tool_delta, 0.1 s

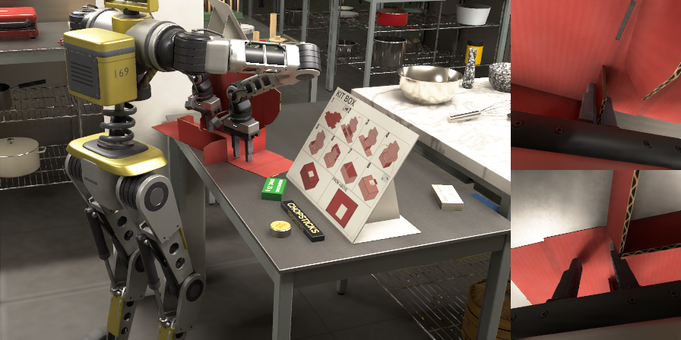R -22 762 1901, 6 100 7, -71 -1 71, 44. L -143 766 2151, 14 98 15, -75 0 67, 2. Base. Camera 1583, 1 39 92, 100 -2 0

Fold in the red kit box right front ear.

R489515502501495501502 L503501510500500500498 B500500500
